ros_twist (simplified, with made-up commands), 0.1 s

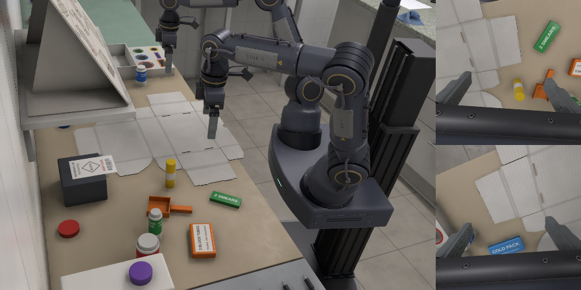R 529 -331 169, 0 0 -100, 2 100 0, 110. L 438 91 197, 0 0 -100, 2 100 0, 110. Base. Camera 618 1041 826, -18 -79 -59, -98 14 11

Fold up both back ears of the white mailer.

right_twist: {linear: {x: 0.027, y: 0.004, z: -0.030}, angular: {x: 0.01, y: 0.00, z: 0.09}}
right_gripper: {position: 0.110}
left_twist: {linear: {x: 0.024, y: -0.004, z: -0.039}, angular: {x: 0.01, y: 0.00, z: 0.09}}
left_gripper: {position: 0.110}
cmd_vel: {linear: {x: 0.000, y: 0.000}, angular: {z: 0.00}}
